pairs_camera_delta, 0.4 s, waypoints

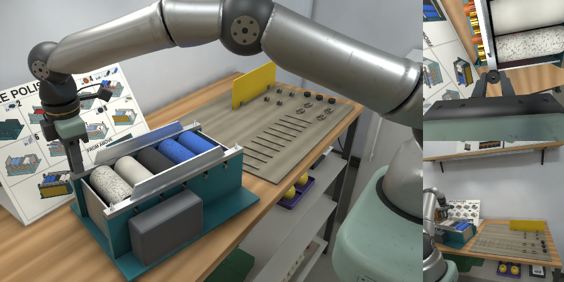R -292 49 764, 0 86 52, 59 42 -69, 25. Base. Camera 1408, 0 -86 -52

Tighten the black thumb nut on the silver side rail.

rotation rx=-0.1 ry=-0.3 rz=-0.1 grip=+14 | base forward=+0 left=+0 turn_left=+0.0
